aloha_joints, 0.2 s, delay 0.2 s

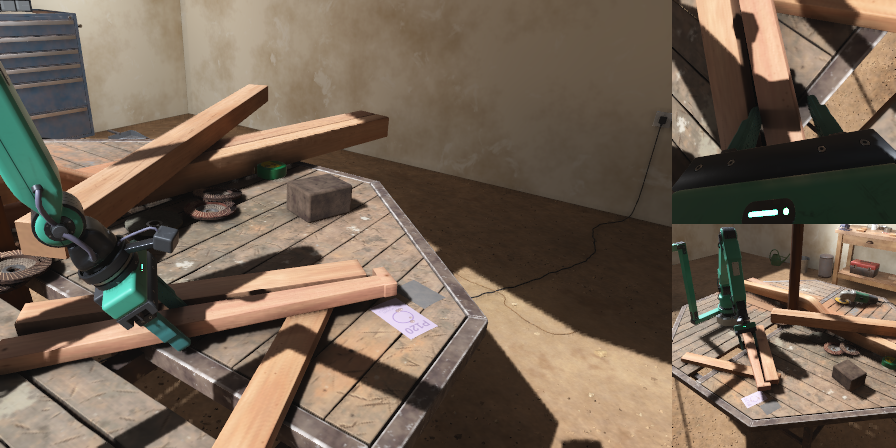R joints 28 18 146 -18 13, 332 -175 30, 49 -26 -83, -62 -77 -12, 63. Camera -50 -668 469, 77 48 -42, 55 -83 5
[0.484, 0.321, 2.547, -0.311, 0.228, 0.58]

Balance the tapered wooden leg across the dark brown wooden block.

[0.505, 0.395, 2.545, -0.529, 0.226, 0.21]
